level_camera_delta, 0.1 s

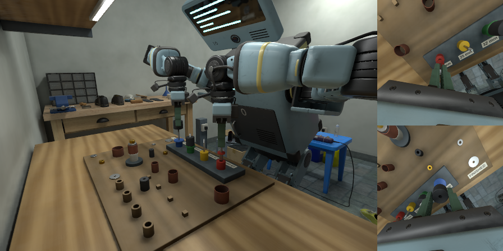R -47 175 732, -1 100 1, -12 -1 99, 36. L 92 194 535, 0 100 0, 18 0 98, 5. Base. Camera 308, -1 25 97, 100 3 0

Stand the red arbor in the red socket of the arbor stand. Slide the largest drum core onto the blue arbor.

R500510500500500500494 L499509499500500500495
